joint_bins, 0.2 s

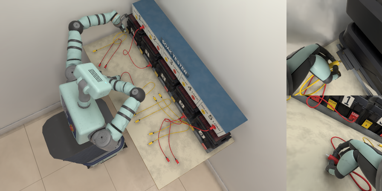R joints 122 4 -89 107 -160 109 -64, 364 195 1, 6 33 -94, 98 -17 0, 2, tips 17 28 90, 18 47 91, 5 38 53. L joints 117 92 -115 74 -89 68 -96, 616 514 53, 35 -54 -77, -1 -82 57, 1, tips 13 -29 89, 15 -47 92, 6 -38 52. Torso joints 110. Base. Camera 207 -456 1265, 20 32 -93, 87 -49 2

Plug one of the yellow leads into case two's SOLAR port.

128 128 128 128 128 128 128 1 128 128 128 128 128 128 128 128 128 130 122 126 123 125 138 136 0 128 128 128 128 128 128 128 128 128 128 128 128 128
